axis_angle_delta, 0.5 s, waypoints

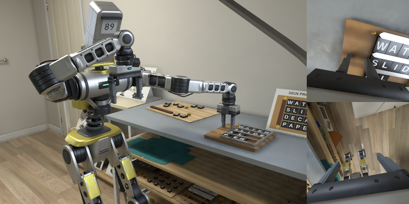R 386 -120 307, 0 0 -100, 0 -100 0, 110. L 455 503 39, 0 0 -100, 100 -1 0, 40. Base. Camera 1125 -717 519, -69 68 -24, 71 70 -4

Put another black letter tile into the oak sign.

right position: 0.0 0.0 0.0
left position: -0.1 -0.1 4.5
base: 0.0 0.0 0.0
